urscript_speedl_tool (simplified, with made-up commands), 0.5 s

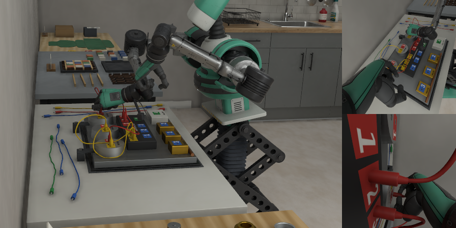R -268 599 2021, -51 55 66, -83 -14 -54, 0, tips 16 35 106, 19 56 108, 7 45 64, -10 43 57, -22 41 52. L -31 418 1644, 38 90 23, 86 -25 -44, 12, tips 18 -28 106, 17 -66 108, 7 -43 74, -10 -41 66, -22 -39 60. Base. Camera 680, 1 29 96, 100 -4 0

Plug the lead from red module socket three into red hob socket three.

right: speedl(in_tool([0.016, -0.003, 0.011, -0.06, 0.06, 0.09]), a=5)
right: rq_move(254)
right: set_thumb([0.001, 0.002, -0.002])
right: set_index([-0.001, -0.002, -0.003])
right: set_middle([0.000, 0.000, 0.000])
right: set_ring([0.001, 0.001, -0.003])
right: set_little([0.000, 0.000, 0.000])
left: speedl(in_tool([0.000, 0.000, 0.000, 0.00, 0.00, 0.00]), a=5)
left: rq_move(224)
left: set_thumb([0.000, 0.000, 0.000])
left: set_index([0.000, 0.000, 0.000])
left: set_middle([0.000, 0.000, 0.000])
left: set_ring([0.000, 0.000, 0.000])
left: set_little([0.000, 0.000, 0.000])
set_base([0.000, 0.000, 0.000])
